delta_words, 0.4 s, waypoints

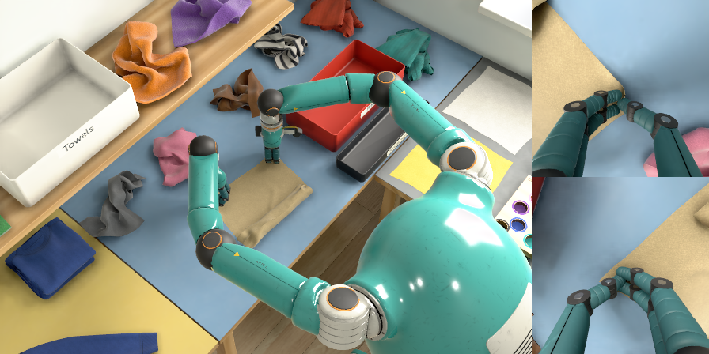R -40 1599 1183, -1 100 -1, -3 -1 -100, 0, tips 0 -1 143, 12 3 145, -12 2 145. L -205 1599 1037, 2 100 0, -99 1 12, 0, tips 0 5 143, 12 -6 145, -12 -7 145. Base. Camera 1614, -3 82 57, 100 4 0

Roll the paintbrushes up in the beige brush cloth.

R up 3 away 1 open 33t500475502i500523502m500522501 L left 1 down 4 tipaway 0t500485491i500512494m500513494 B500500500
